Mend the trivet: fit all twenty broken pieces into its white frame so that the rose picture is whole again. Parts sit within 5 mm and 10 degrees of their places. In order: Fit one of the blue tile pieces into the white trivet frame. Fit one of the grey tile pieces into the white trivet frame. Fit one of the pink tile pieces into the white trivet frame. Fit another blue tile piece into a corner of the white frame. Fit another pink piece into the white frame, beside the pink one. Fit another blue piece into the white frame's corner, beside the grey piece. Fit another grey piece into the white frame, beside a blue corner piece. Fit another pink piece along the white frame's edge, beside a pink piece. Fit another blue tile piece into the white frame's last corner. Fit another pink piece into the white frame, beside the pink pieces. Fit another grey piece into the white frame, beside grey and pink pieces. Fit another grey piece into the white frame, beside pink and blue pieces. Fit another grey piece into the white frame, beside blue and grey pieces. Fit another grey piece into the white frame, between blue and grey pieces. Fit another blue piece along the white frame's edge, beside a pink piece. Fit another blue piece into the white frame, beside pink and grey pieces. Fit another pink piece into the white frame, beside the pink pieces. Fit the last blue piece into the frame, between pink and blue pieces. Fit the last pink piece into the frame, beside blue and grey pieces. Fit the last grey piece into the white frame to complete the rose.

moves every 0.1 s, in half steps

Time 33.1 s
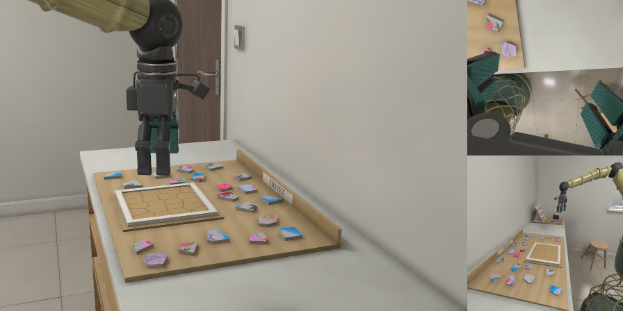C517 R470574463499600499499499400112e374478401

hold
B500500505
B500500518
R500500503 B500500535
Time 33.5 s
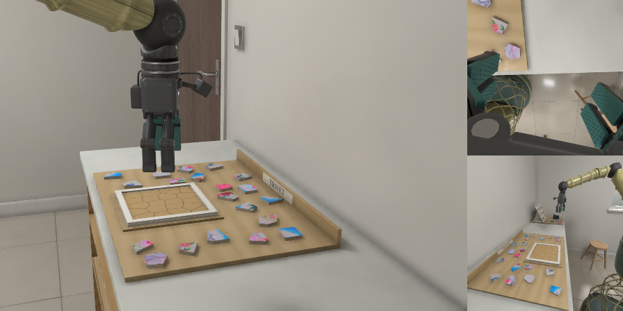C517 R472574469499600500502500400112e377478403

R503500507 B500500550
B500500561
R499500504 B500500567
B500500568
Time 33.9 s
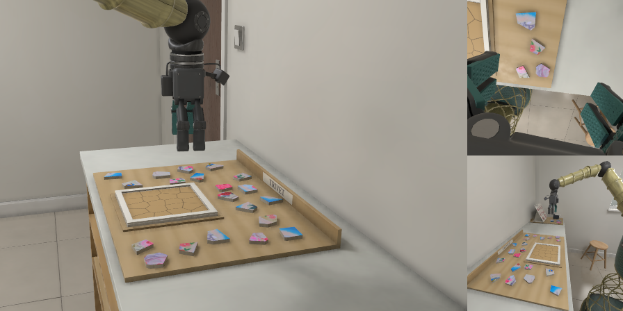C517 R480574502499600499520500402112e397478418

B500500563
B500500554
B500500540
R500498497 B500500523
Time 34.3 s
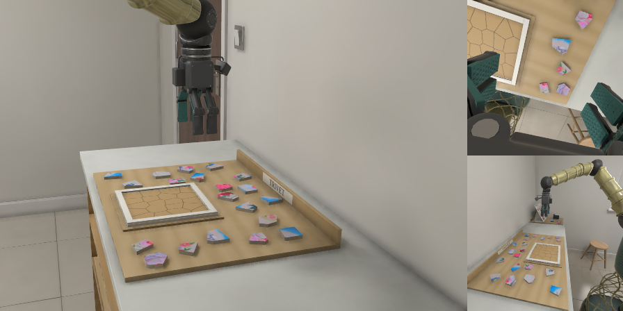C517 R482574529499600499534499406112e414477436

hold
R499498494
hold
hold
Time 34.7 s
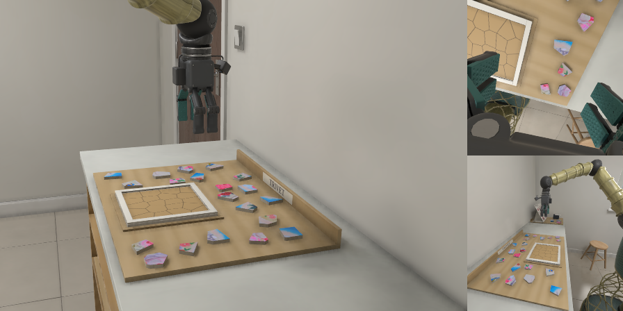C517 R482574529500600499535500406112e415478437

hold
R507510500500500500460
R518524498500500500460
R544544497500500500460
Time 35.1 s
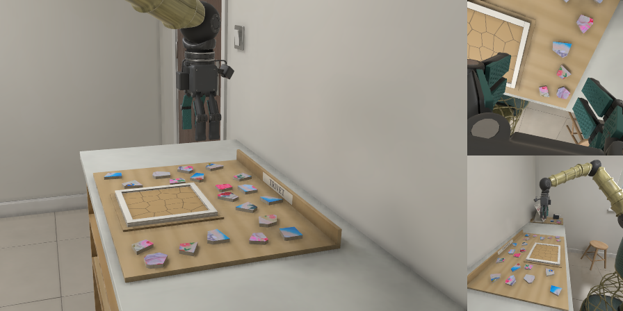C517 R485577529499600499535500406081e416479438

R568562497500500500461e548536522
R589578494e564550528
R599590494e569556534
R602596494e570562537
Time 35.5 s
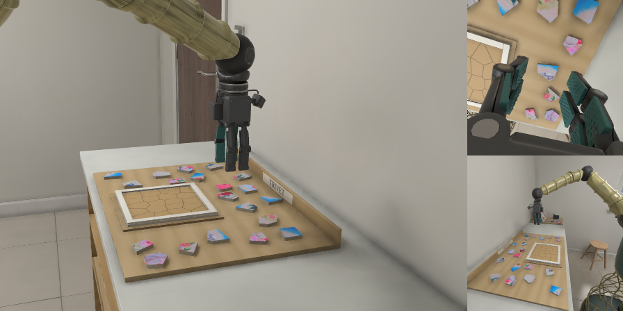C517 R504594527498600499535500406055e429488444

R602600494e568568538
R603598492e566572542
R601594492500502497500e562576541
R594582495
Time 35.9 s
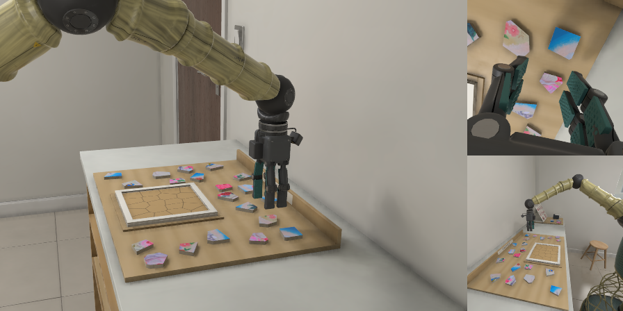C517 R525615526498600499534500406055e443504453

R581570496
R554550496
R528532498
R512512501
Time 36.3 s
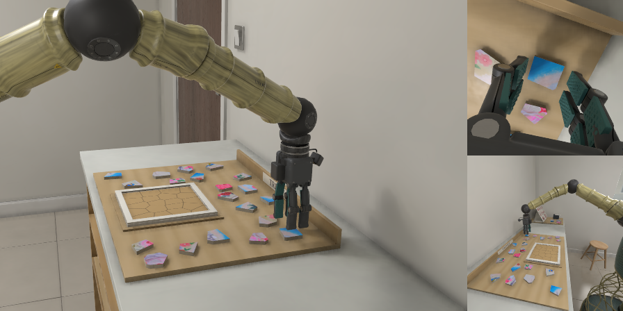C517 R536625525499600499534499406055e450514459

R502502504
hold
hold
hold
R500500497
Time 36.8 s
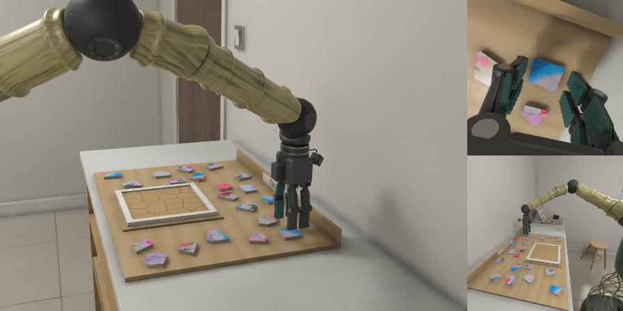C517 R536625526500600499534499406055e450515460

R500504497
R498510499
R499518502
R500526500
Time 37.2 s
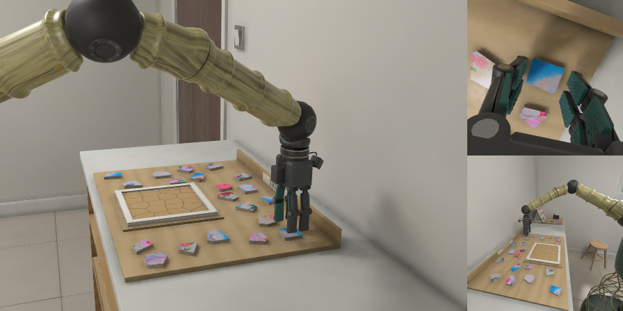C517 R536627525500600499534499406055e451515460

R500524500
R500518500e505514493
R499510502e503512492
Re501504496
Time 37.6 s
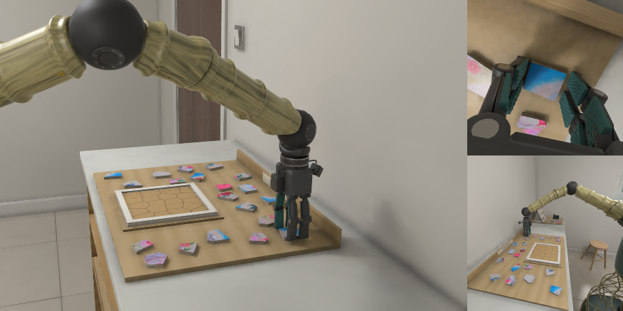C517 R536632525500600499534499406055e452518459

hold
R499498502502500501489
hold
hold
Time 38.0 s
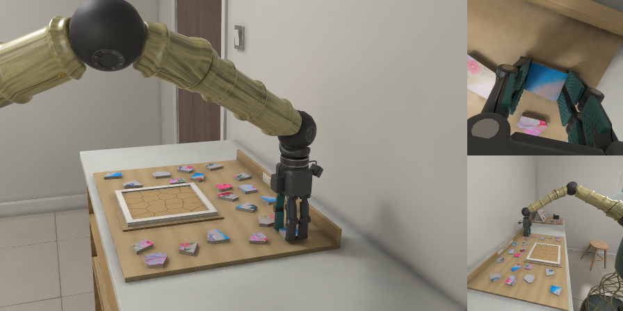C517 R536632525499600500534500406048e452519459

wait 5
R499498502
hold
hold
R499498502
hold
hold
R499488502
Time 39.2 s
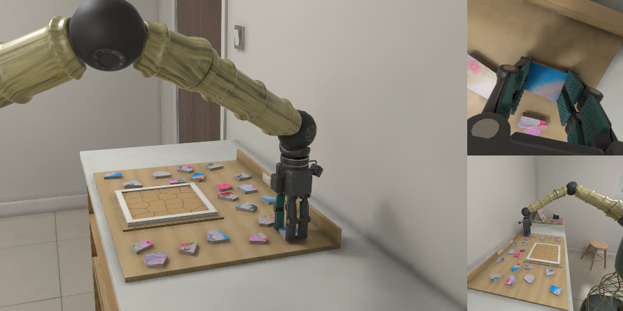C517 R536632526499600500534500406048e452518459

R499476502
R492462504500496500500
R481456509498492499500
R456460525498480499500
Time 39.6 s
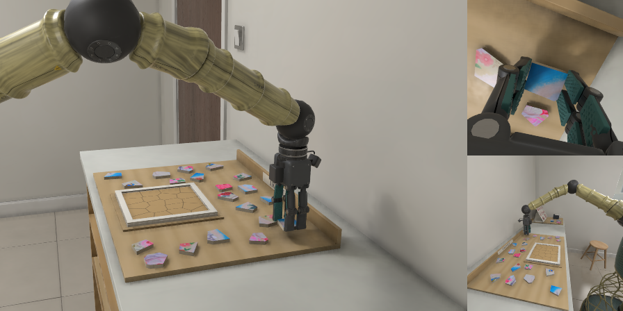C517 R534625526499600499537500407048e450514458

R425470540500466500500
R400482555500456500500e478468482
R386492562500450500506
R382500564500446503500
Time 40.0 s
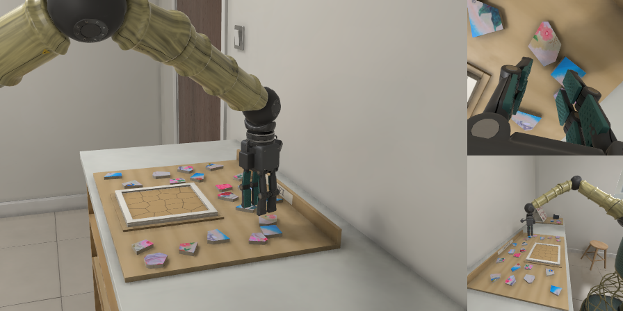C517 R514621537501600499563499422044e445506456

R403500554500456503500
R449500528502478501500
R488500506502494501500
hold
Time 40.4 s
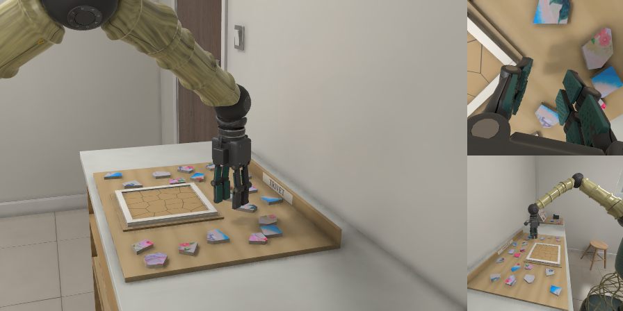C517 R502621543500600500577500436044e443503456

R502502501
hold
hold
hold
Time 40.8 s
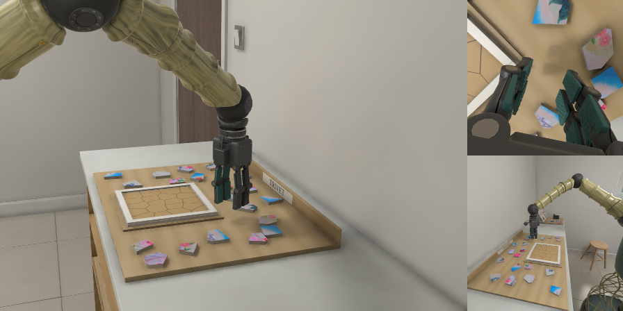C517 R502621543500600500577500436044e443503456

R505500496500494500507
R511498491500486500500
R529498479500468503500
R547500465499448504500
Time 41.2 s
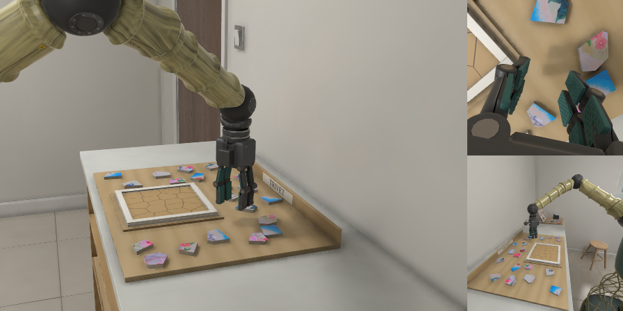C517 R505621541499600500584501446051e444506454

R562506453499432504500e520554468
R567506449501426506500e520560468
R562506453501430506500e521556478
R553506459502438504500e516544484
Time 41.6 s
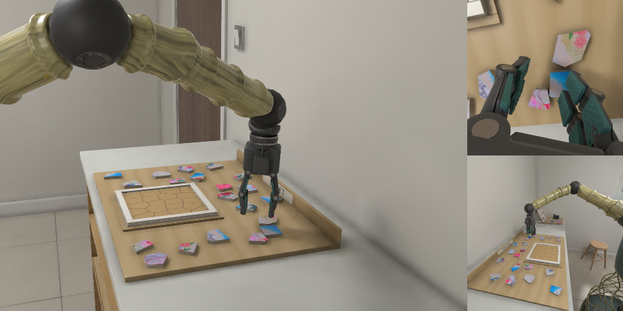C517 R517622532495600499599505488051e449518448

R536506474502458501500e510528492
R519504487500478500500e505516496
R505500496
hold
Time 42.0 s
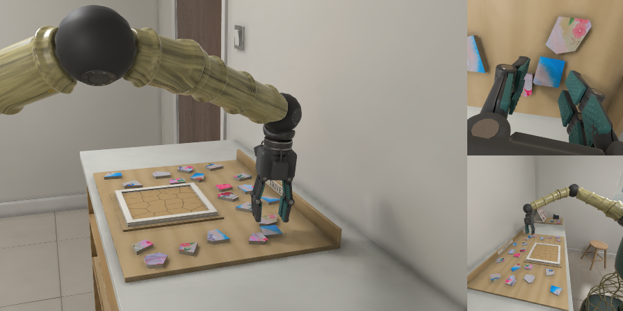C517 R524623527493600498599507515051e450522447

R499500502500498500500
hold
hold
R498500499498508499516
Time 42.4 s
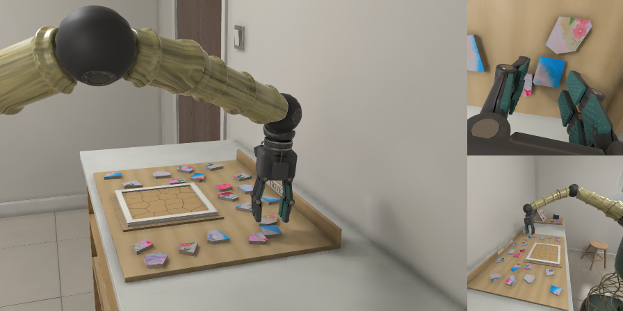C517 R524623527493600498598508516051e450522447

R497502498500520497500
R496504495499546494500
R494506491497570493500e490476500
R492508490497580493500e490476500
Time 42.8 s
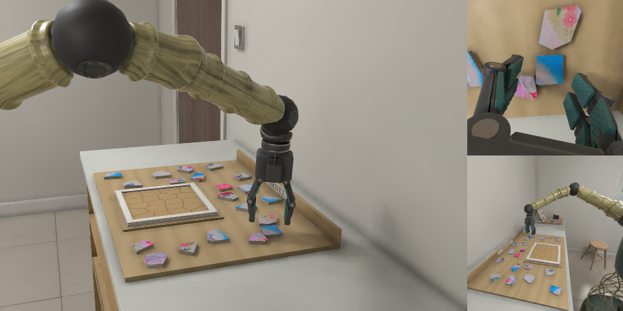C517 R523624526496600499599504484067e449519447

R494508491499576494500e489474502
R496506492499556494500e490480503
R497502498500532497500e494488501
R498500499
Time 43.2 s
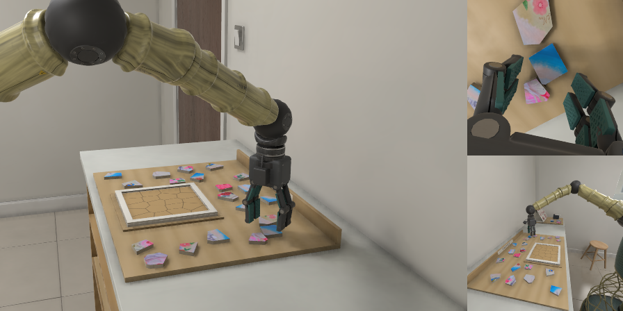C517 R522626524499600499584500445067e447515447

R500500500500502500500
hold
hold
R503506507
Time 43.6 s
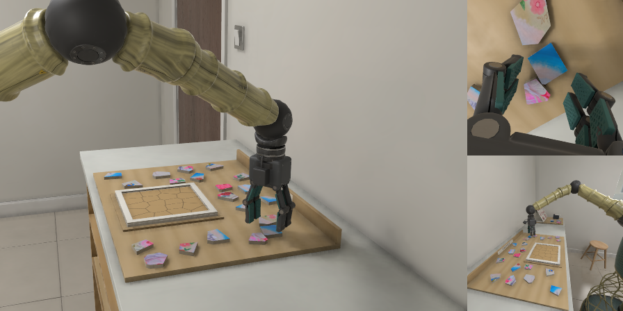C517 R523626524499600499583500444067e447514447

R505514511
R503524510
R500526503
R500522500
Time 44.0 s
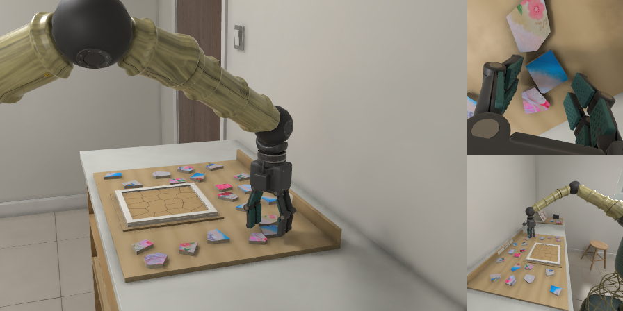C517 R523630526499600499583500445067e449516449

R500516500
R499508502
hold
hold
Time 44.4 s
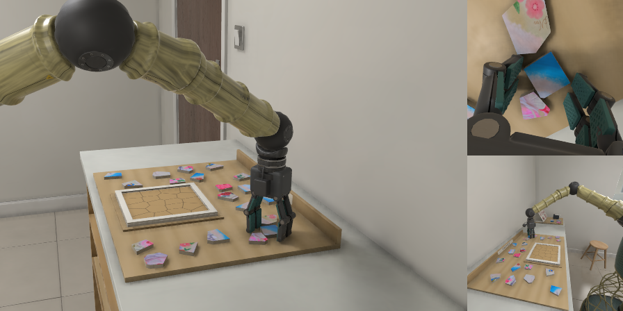C517 R523633526499600499583500445067e449517450

R500498500500500500488
hold
hold
R497500500
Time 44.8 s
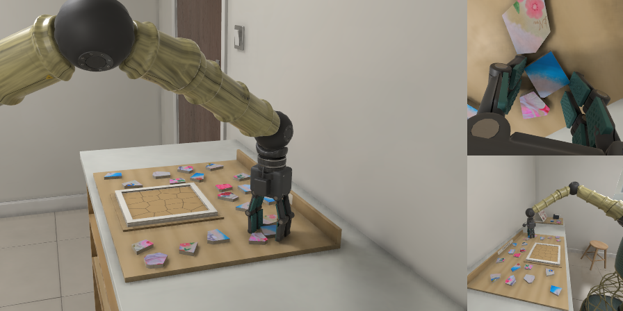C517 R523632526499600499583500445060e449517450

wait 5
R500500500
hold
hold
R498496499
R501492498
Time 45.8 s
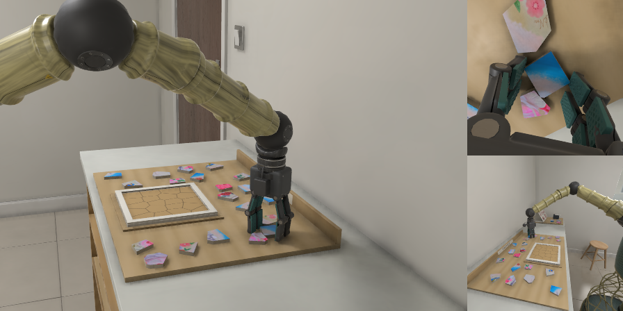C517 R523632525499600499583500445059e449517450

R508486499
R520484499
R543488498
R564492496e518528520
